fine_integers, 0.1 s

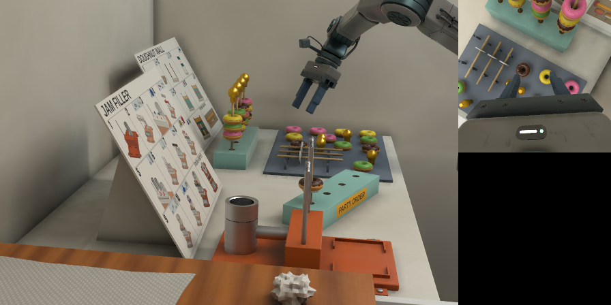R 547 -271 113, 47 17 -87, 34 -94 0, 62. Base. Camera 923 1522 485, -9 -96 -27, -100 9 2
54671,-27120,11327,-29072,-5028,-7740,6239,0,0,0

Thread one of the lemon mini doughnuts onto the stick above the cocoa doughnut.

55651,-29853,7916,-29192,-4951,-7756,6239,-18,0,0
